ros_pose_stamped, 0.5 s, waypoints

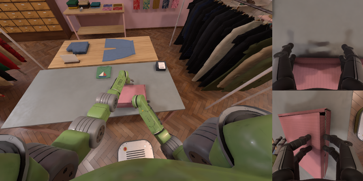R 472 -70 94, 44 -4 -90, -89 9 -44, 31, tips 19 -25 146, 18 22 145, -18 22 145, -18 -24 145. L 725 21 64, 42 -4 -91, -9 -100 0, 126, tips 18 74 147, 18 -74 146, -18 -74 146, -18 75 147. Base. Camera 104 -9 831, 55 -7 -83, -12 -99 0
right_pose: {position: {x: 0.4720, y: -0.0696, z: 0.0944}, orientation: {x: -0.652, y: 0.724, z: -0.167, w: 0.153}}
right_gripper: {position: 0.0309}
right_thumb: {thumb_x: 0.0185, thumb_y: -0.0245, thumb_z: 0.1455}
right_index: {index_x: 0.0184, index_y: 0.0223, index_z: 0.1453}
right_middle: {middle_x: -0.0184, middle_y: 0.0219, middle_z: 0.1453}
right_ring: {ring_x: -0.0184, ring_y: -0.0244, ring_z: 0.1454}
left_pose: {position: {x: 0.7250, y: 0.0214, z: 0.0643}, orientation: {x: 0.975, y: -0.043, z: 0.216, w: 0.009}}
left_gripper: {position: 0.1261}
left_thumb: {thumb_x: 0.0184, thumb_y: 0.0742, thumb_z: 0.1465}
left_index: {index_x: 0.0184, index_y: -0.0743, index_z: 0.1465}
left_middle: {middle_x: -0.0184, middle_y: -0.0739, middle_z: 0.1464}
left_ring: {ring_x: -0.0184, ring_y: 0.0746, ring_z: 0.1467}
base: {forward: 0.0000, left: 0.0000, turn_left: 0.000}

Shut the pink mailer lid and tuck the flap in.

right_pose: {position: {x: 0.4680, y: -0.0691, z: 0.0804}, orientation: {x: -0.662, y: 0.736, z: -0.104, w: 0.097}}
right_gripper: {position: 0.0360}
right_thumb: {thumb_x: 0.0185, thumb_y: -0.0265, thumb_z: 0.1465}
right_index: {index_x: 0.0184, index_y: 0.0261, index_z: 0.1462}
right_middle: {middle_x: -0.0184, middle_y: 0.0263, middle_z: 0.1461}
right_ring: {ring_x: -0.0184, ring_y: -0.0271, ring_z: 0.1463}
left_pose: {position: {x: 0.7255, y: 0.0219, z: 0.0637}, orientation: {x: 0.975, y: -0.043, z: 0.217, w: 0.009}}
left_thumb: {thumb_x: 0.0184, thumb_y: 0.0741, thumb_z: 0.1466}
left_index: {index_x: 0.0184, index_y: -0.0740, index_z: 0.1461}
left_middle: {middle_x: -0.0184, middle_y: -0.0742, middle_z: 0.1467}
left_ring: {ring_x: -0.0184, ring_y: 0.0743, ring_z: 0.1462}
base: {forward: 0.0001, left: 0.0000, turn_left: 0.000}
